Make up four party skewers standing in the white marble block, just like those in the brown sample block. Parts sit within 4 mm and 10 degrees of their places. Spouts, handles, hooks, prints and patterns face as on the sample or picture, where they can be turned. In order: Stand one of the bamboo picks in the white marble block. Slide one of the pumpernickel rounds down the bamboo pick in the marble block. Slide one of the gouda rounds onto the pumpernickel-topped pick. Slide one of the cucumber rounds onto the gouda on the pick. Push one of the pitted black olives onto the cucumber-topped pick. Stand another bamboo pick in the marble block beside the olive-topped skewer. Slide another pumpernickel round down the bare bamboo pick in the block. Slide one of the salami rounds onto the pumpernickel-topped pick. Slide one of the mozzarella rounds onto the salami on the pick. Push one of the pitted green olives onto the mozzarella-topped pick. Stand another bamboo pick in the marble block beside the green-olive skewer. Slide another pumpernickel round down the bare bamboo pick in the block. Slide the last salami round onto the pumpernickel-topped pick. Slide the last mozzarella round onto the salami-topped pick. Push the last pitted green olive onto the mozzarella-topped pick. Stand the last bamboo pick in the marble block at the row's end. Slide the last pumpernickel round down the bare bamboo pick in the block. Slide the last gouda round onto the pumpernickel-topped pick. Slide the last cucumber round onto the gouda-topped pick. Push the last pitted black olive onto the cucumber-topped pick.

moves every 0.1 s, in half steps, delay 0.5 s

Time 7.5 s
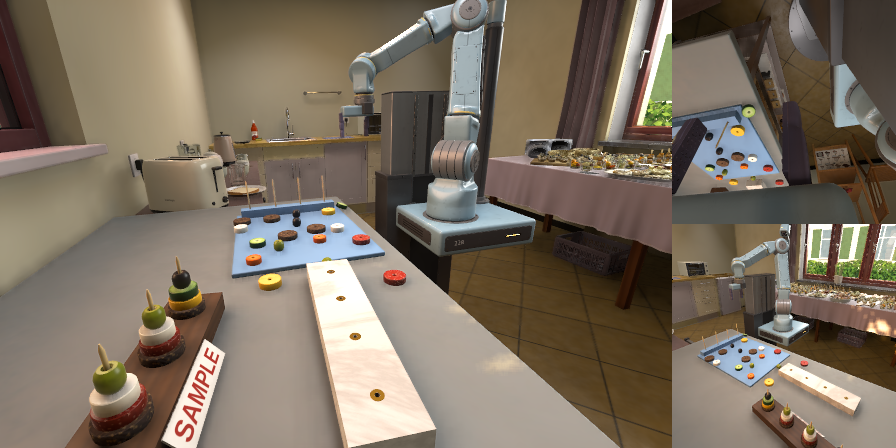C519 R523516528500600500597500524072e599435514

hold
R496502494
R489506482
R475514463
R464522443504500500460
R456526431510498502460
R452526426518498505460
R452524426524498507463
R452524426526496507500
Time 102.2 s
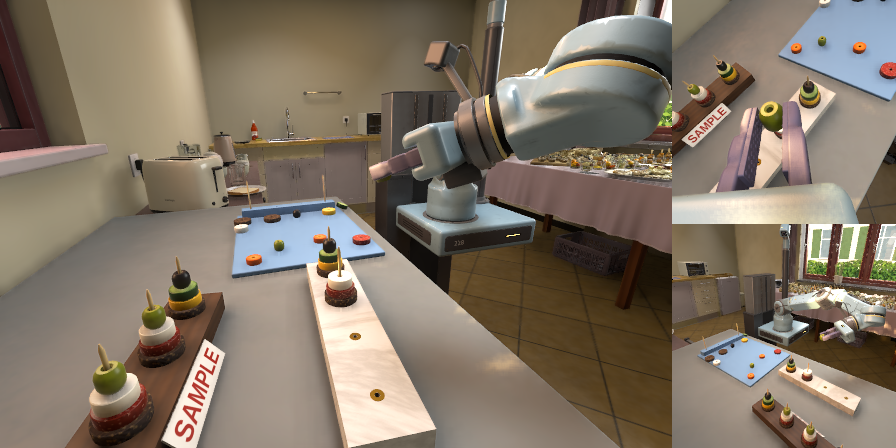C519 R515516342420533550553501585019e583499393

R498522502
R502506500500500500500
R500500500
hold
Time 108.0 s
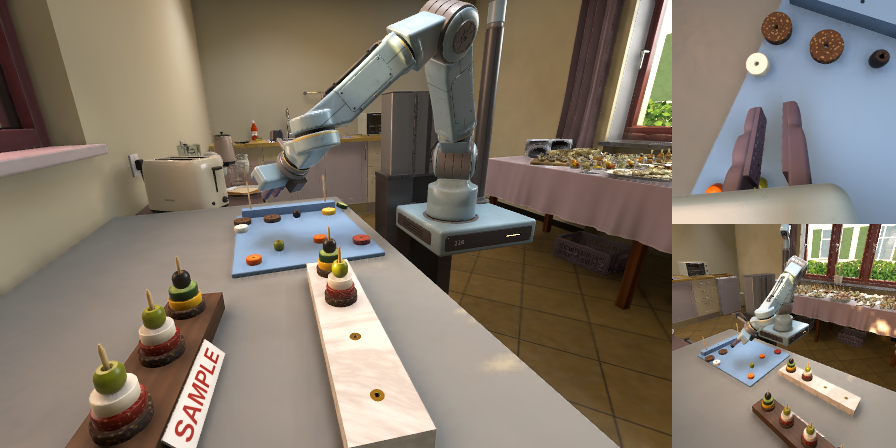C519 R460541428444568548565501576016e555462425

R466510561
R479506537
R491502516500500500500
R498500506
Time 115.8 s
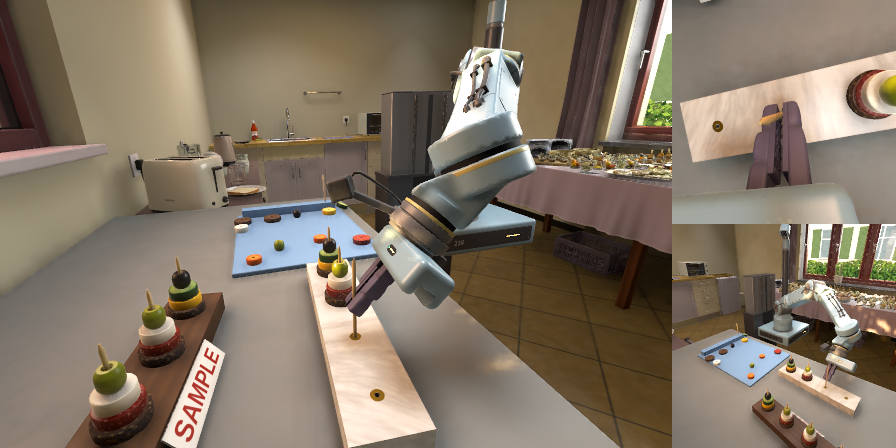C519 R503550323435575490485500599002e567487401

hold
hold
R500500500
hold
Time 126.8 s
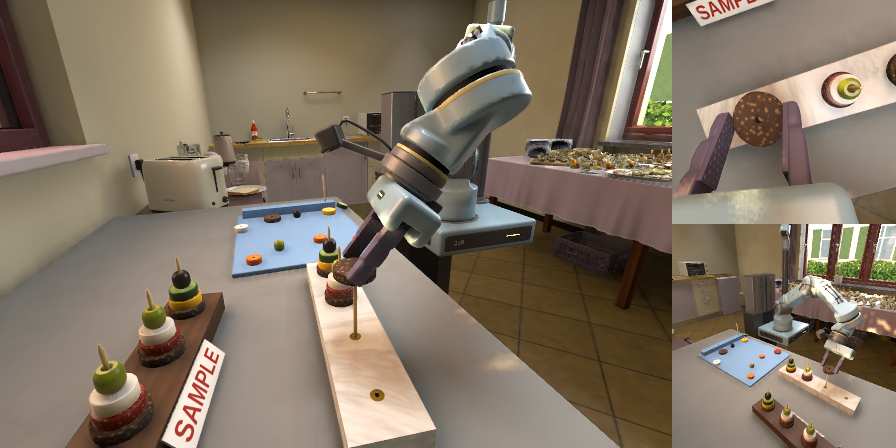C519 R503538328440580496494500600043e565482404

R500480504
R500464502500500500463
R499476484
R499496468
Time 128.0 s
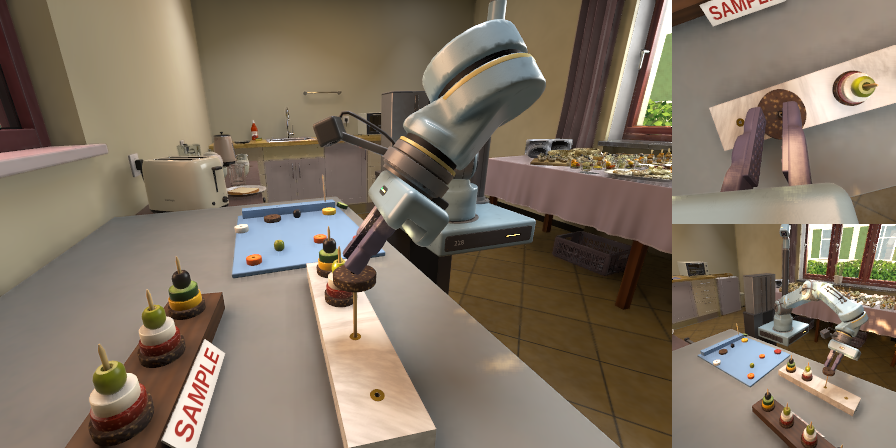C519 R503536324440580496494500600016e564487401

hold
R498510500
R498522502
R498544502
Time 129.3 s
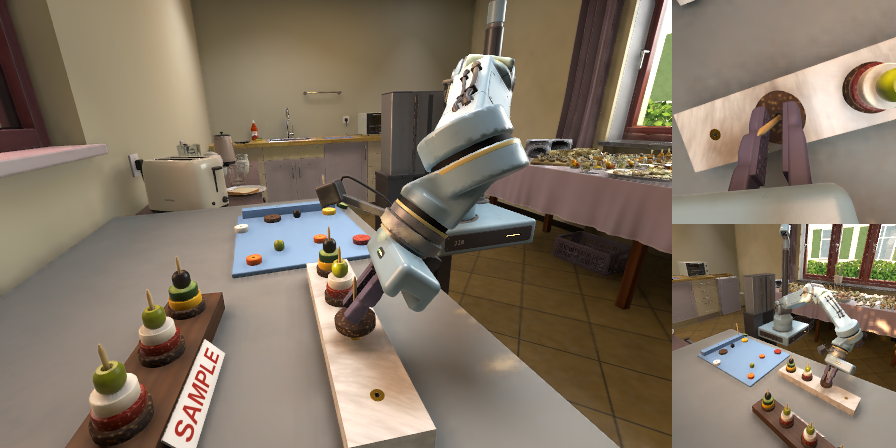C519 R503553324440580496494500600012e564491400

R512492500
R528484503
R542476507
R545478517
R539484547502506502500
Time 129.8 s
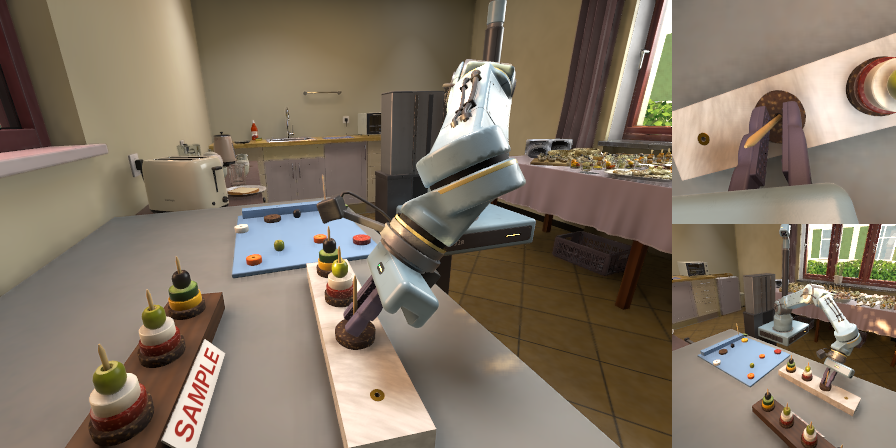C519 R503556325440580496494500600012e564492399

R530490577502512502536
R519496597500518502500
R513500604500522504500
R509502606500522504500
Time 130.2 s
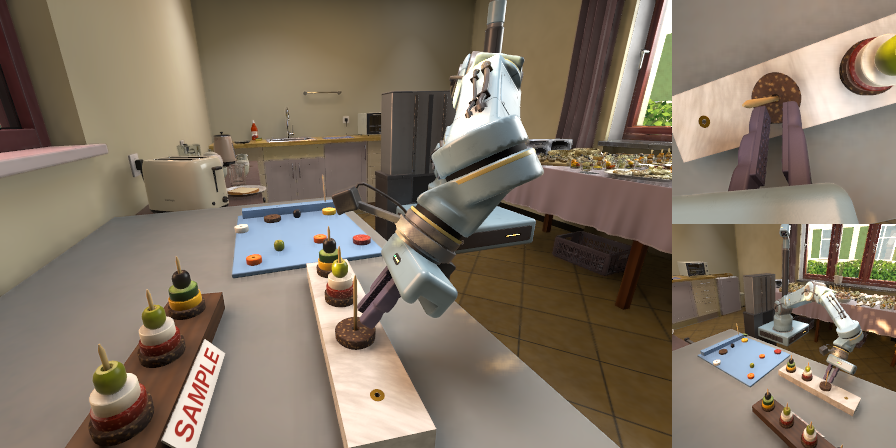C519 R508553325440580496494500600012e567488400

R505504608502522504500
R503504608502524504500
R505506606502524504500
R503504608502522504500
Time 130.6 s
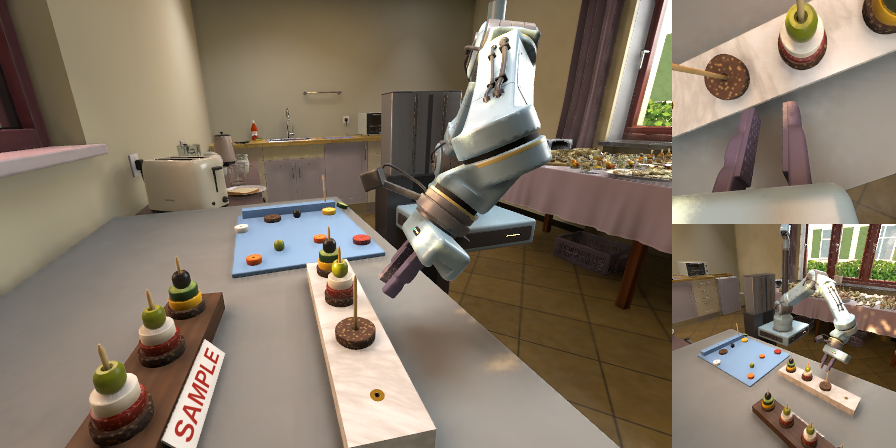C519 R514550340438579501502500600027e575474407

R503504608502522504500
R503504606502524504500
R505506604502522504500
R503504602502518504500
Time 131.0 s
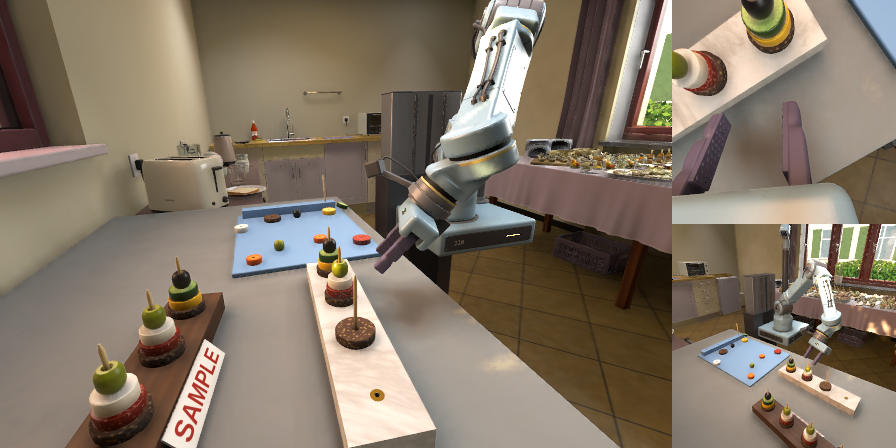C519 R516551364437577512519500598048e581463415

R503504598502516502500
R502504574502510502500
R501502546
R501500520
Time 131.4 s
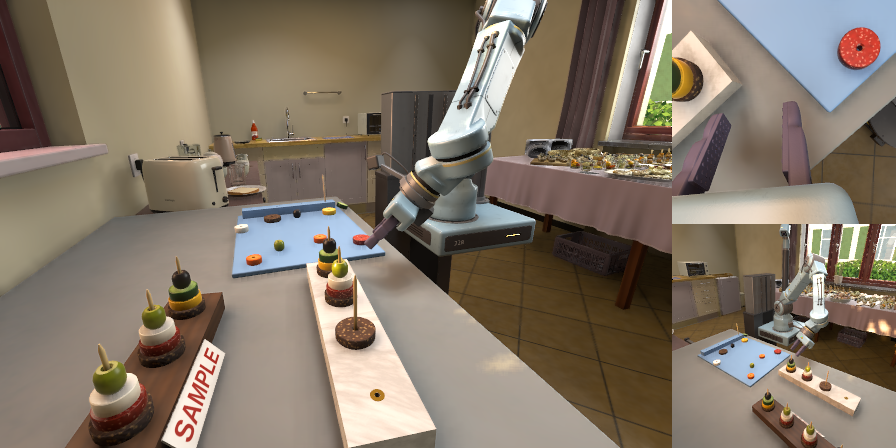C519 R516552388438575523536501593048e585457422

hold
hold
hold
R492518506500498500500
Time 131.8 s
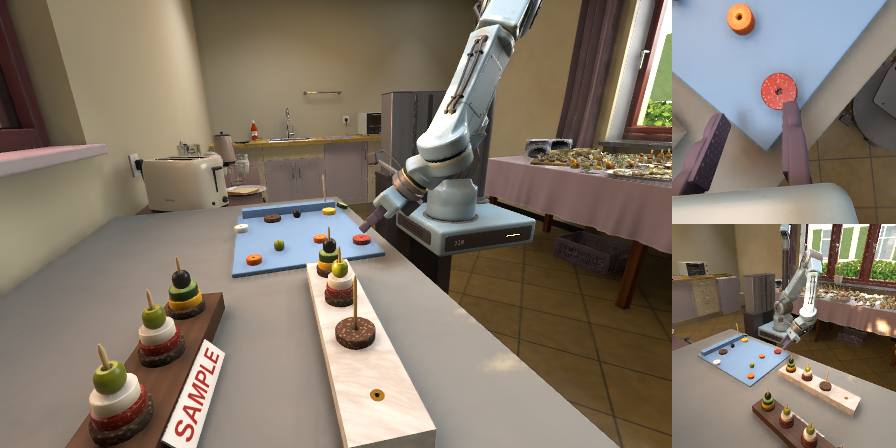C519 R517553408439573531546501589048e586452427

R484536509500494500500
R480542509500492500500e499528466
R482536507500494500500e499526468
R488524502e497518478
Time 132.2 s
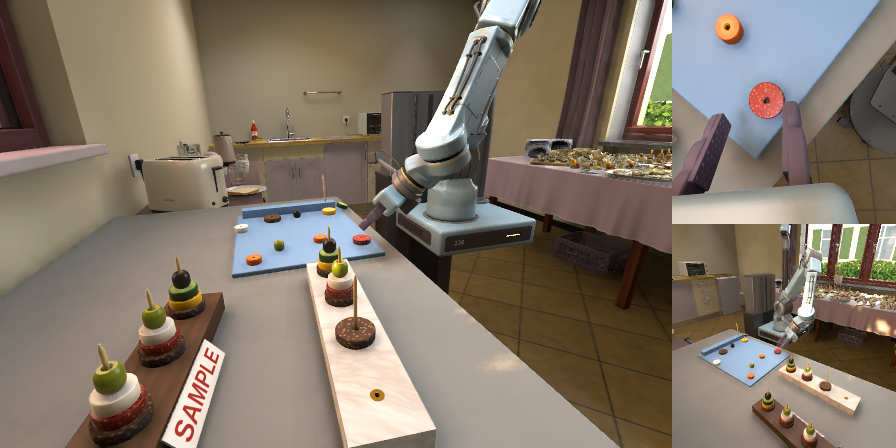C519 R517553411439573531546501589048e587452428

R492510496e496508490
R496502496e498504498
R498500498
hold
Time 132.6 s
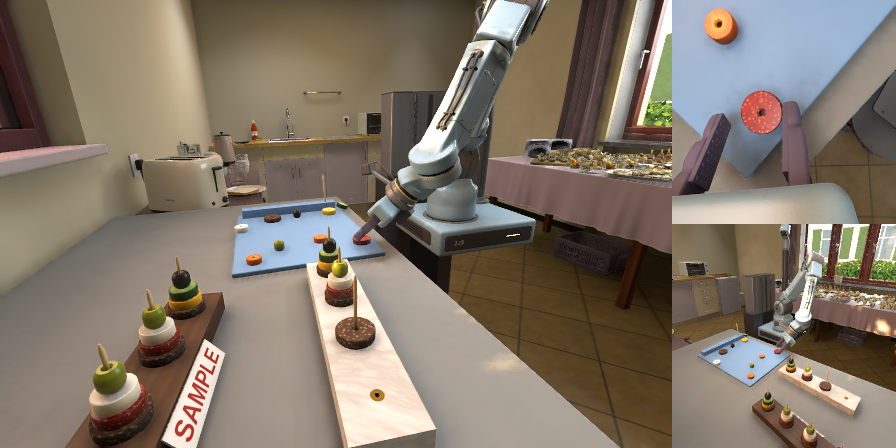C519 R513560412438573528542501591048e586455423

hold
R500500500500500500492
hold
hold
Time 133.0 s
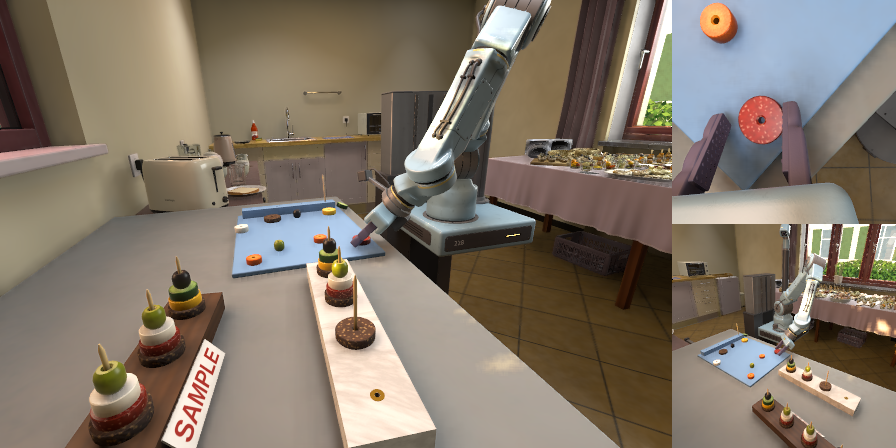C519 R512562412438573528542501591048e585458420

hold
hold
hold
hold
R500500500500500500497
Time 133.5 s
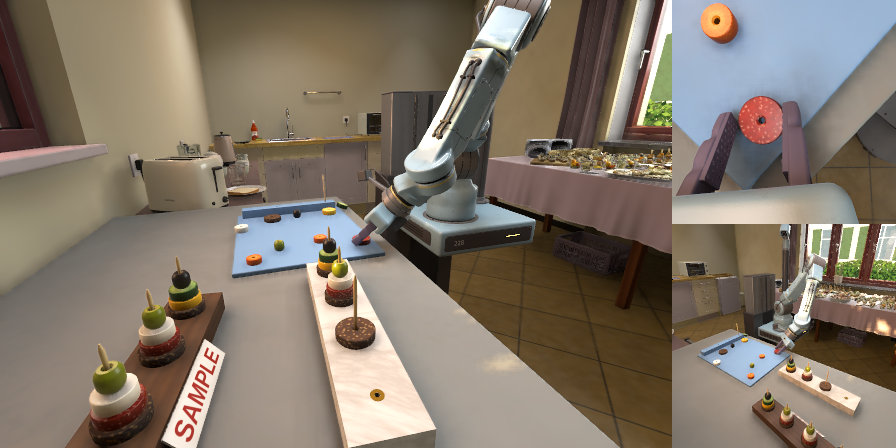C519 R512562412438573528542501591040e585458420

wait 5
R502484494
R505468482500498500500
R505456456500496500500
R504448426500494500500
R503452408500490500500
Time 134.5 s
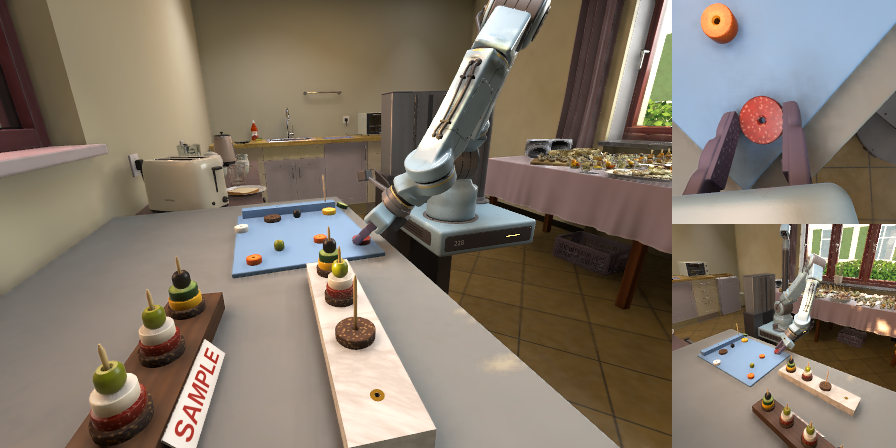C519 R512562412438573528542501591037e585458420

R501460400500484500500
R497470396500482500500
R495472396500484500500
R495476394500484500500
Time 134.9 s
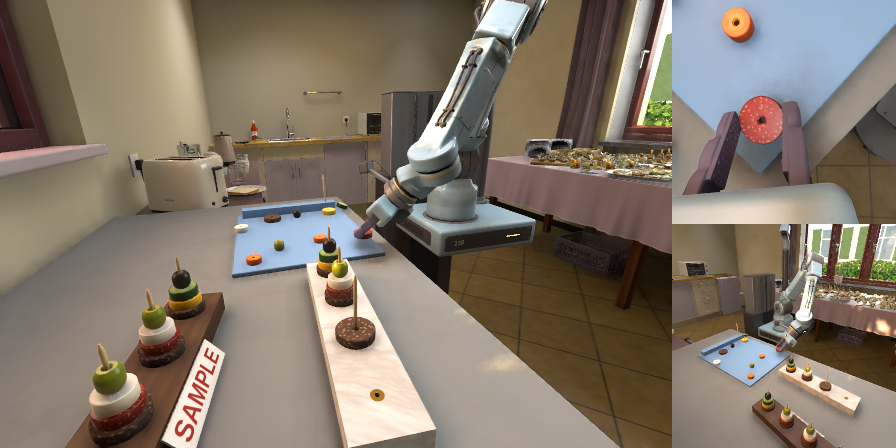C519 R513556407437573527541501591037e585455424

R497478394500482500500
R497478394500482500500
R495476394500482500500
R495478396500482500500
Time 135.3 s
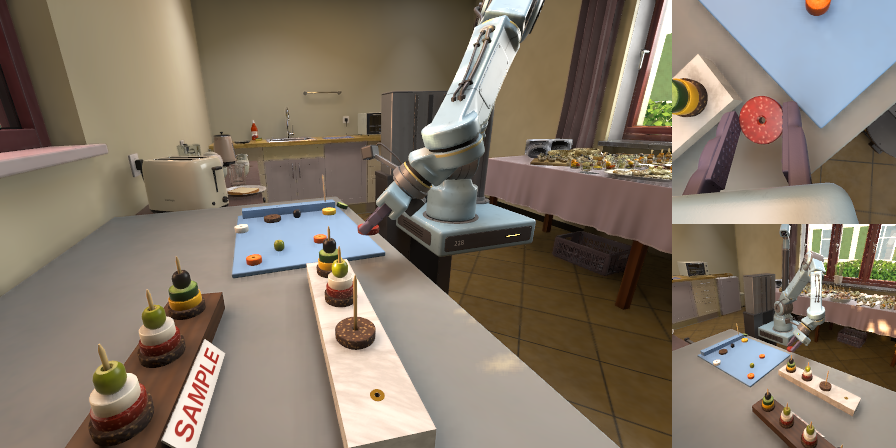C519 R513547386435573521531501595037e584456423

R495478394498484500500
R495478396498486500500
R497480404500488500500
R496484428500492500500
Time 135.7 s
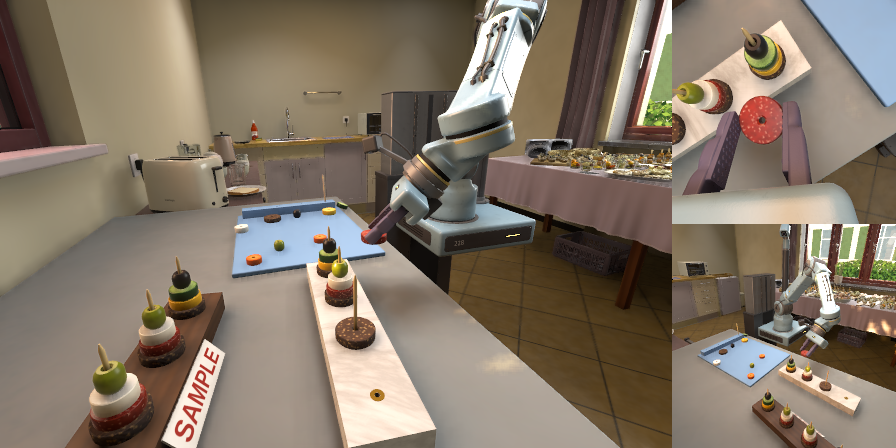C519 R512542362433573513518500598037e582462417

R498490452
R499494478
hold
hold
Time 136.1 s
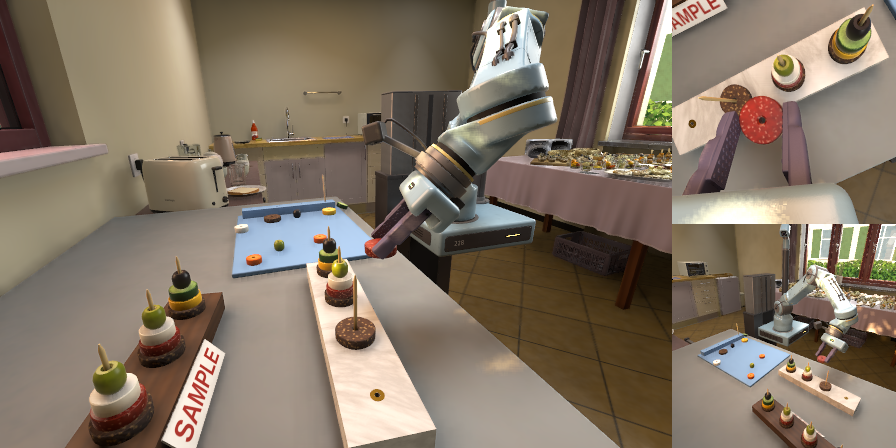C519 R512537339432573504506500600037e577473408

hold
hold
R482500499
R464502499
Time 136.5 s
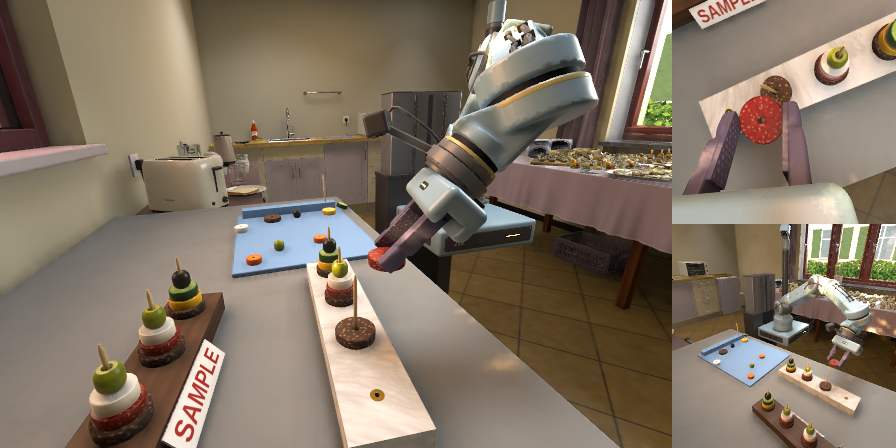C519 R512535328432573502503500600037e574482402

R458506499
R466508499
R482514499
R496520500
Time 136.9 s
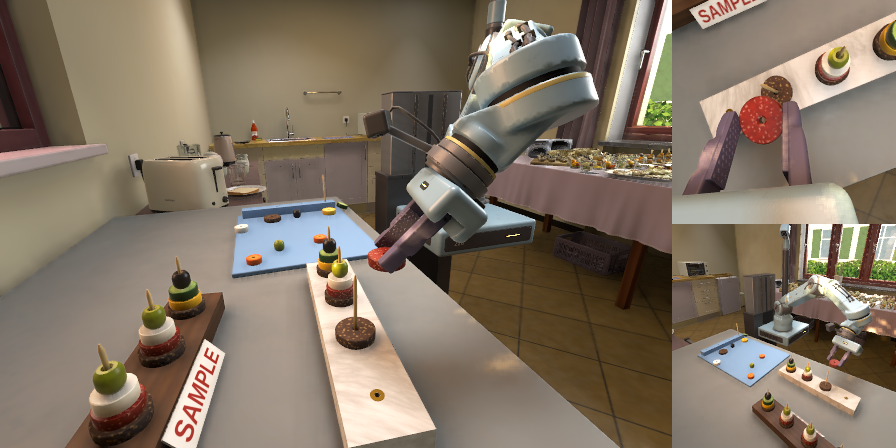C519 R511535328432573502503500600037e574482402

R502518500
R500514500500500502509
hold
R500502500
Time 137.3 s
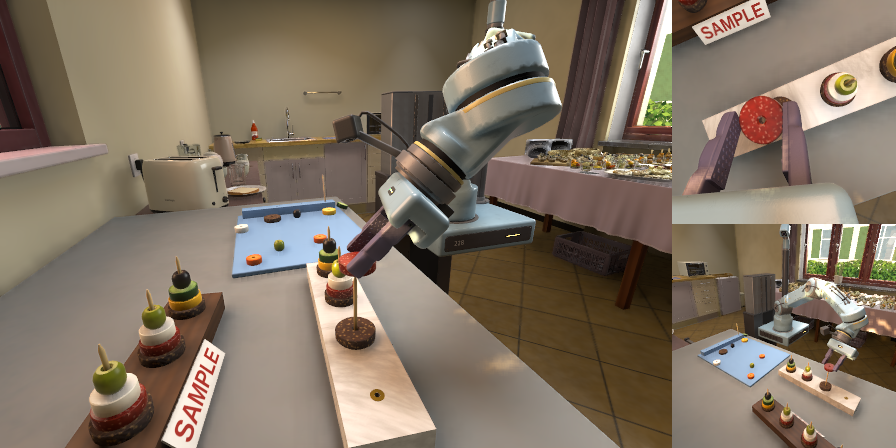C519 R503536327432573502503500600037e569485401

hold
R500496502
R500480504
R500464504500498500469
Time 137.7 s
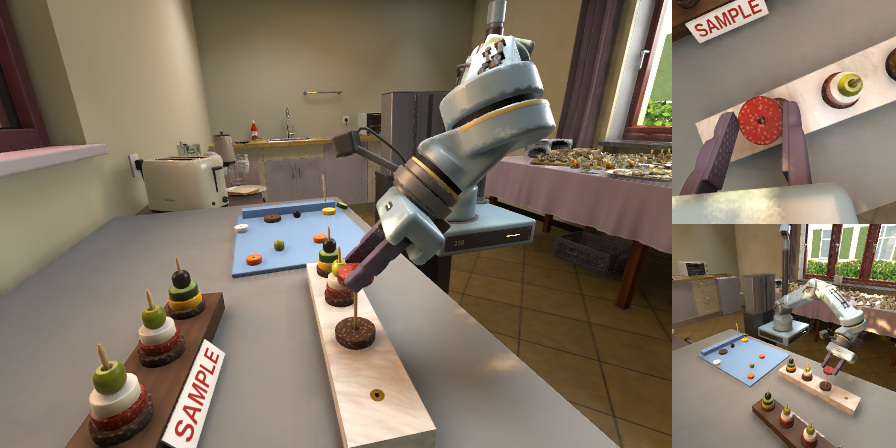C519 R503540327431573502503500600044e569487401

R500476488
R499498472
R499508476
hold
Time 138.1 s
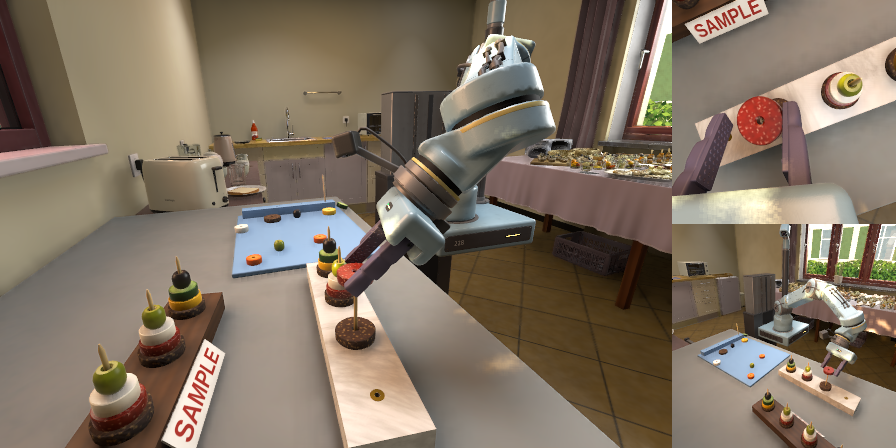C519 R503539328431573502503500600046e569486401

hold
R500500500500500500496
hold
hold
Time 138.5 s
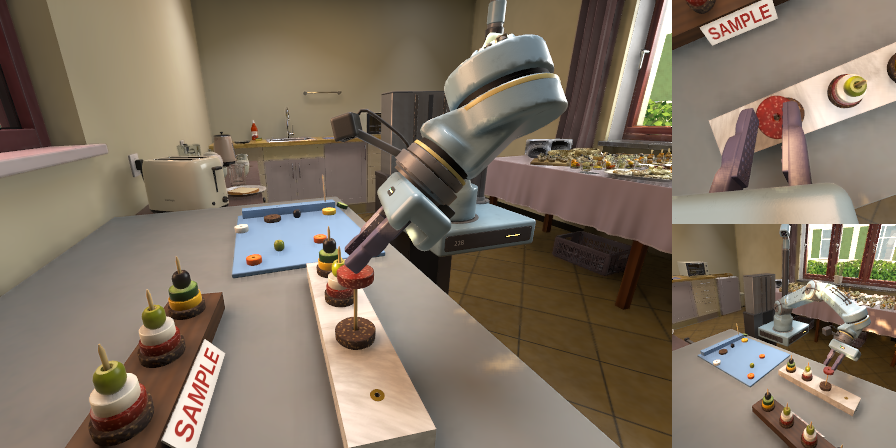C519 R503535324431573502502500600016e568488400

hold
hold
hold
R500510500
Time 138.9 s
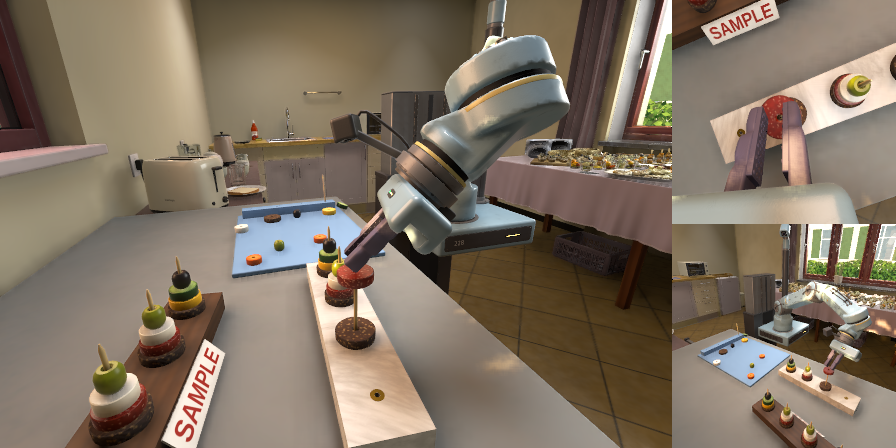C519 R503535324431573502502500600012e568490399

R500522500
R500538500
R500552502
R498562502
R498562502
R498546502
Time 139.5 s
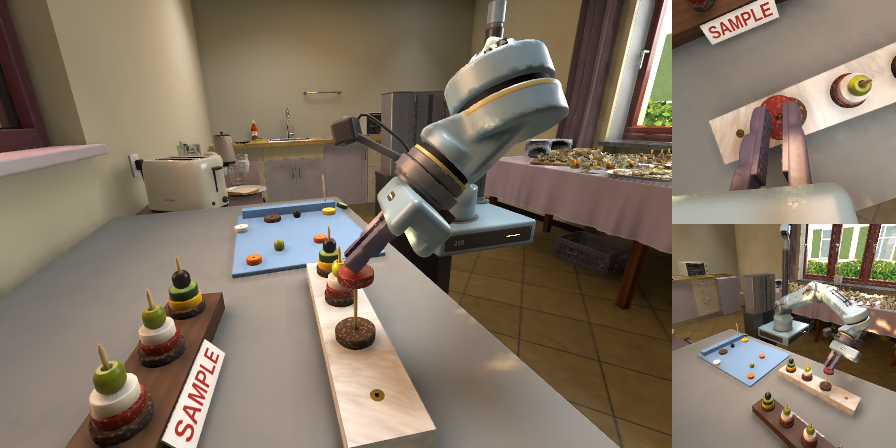C519 R503537324431573502502500600011e568490399

R500530500
R500514500
hold
hold
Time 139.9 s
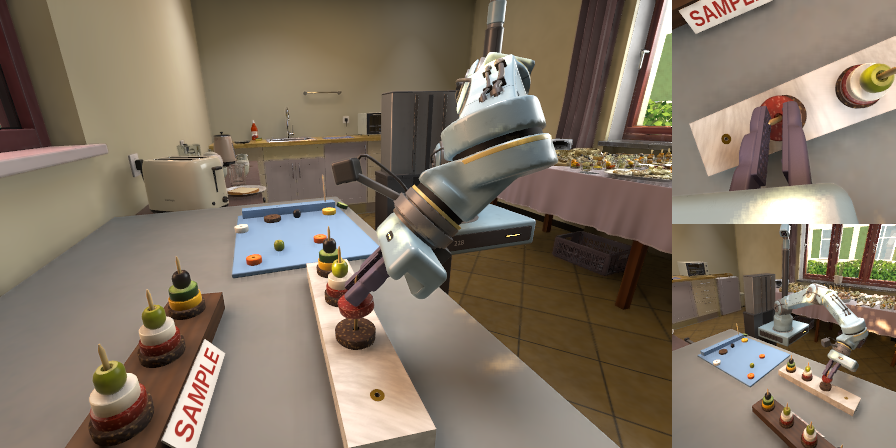C519 R503547324431573501502500600011e568492398

R510492500
R524478501
R546454499500502500500
R558438500500502500529
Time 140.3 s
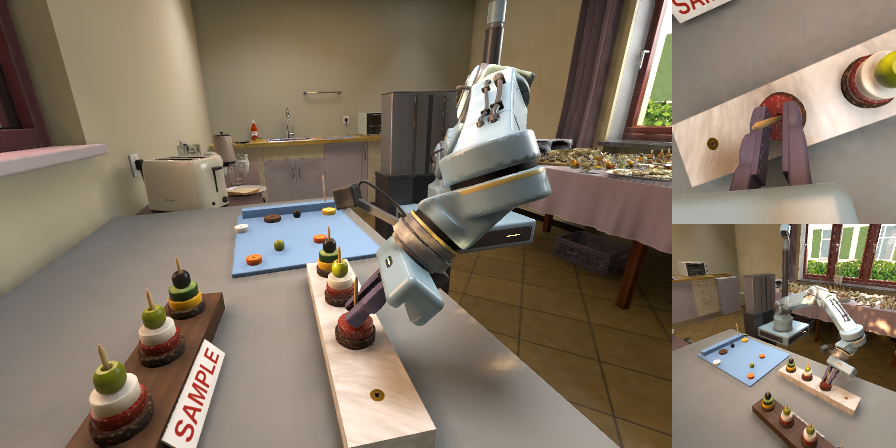C519 R503552324431573502502500600011e568495397

R548436512500502500500
R527444529500506500500
R496452554500510502500
R474462575500512502500
R453472589500512502500
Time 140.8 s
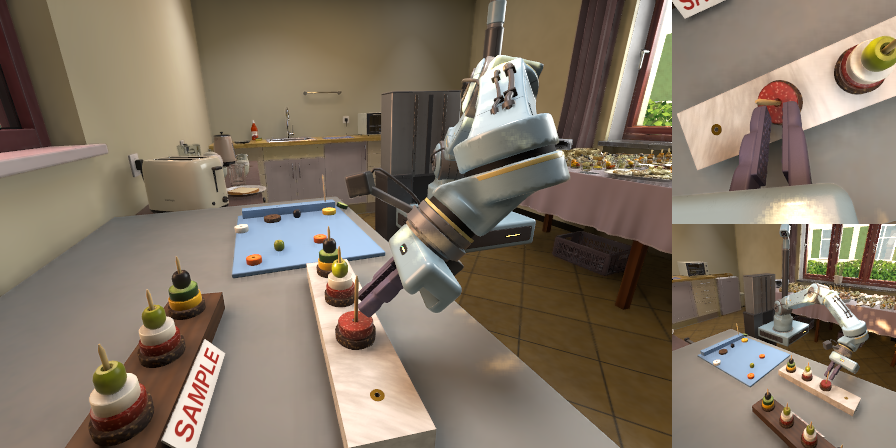C519 R508548325431573502503500600011e572491398

R447482588500514502500
R443488588500516502500
R439490588502516500500
R441492586502514500500
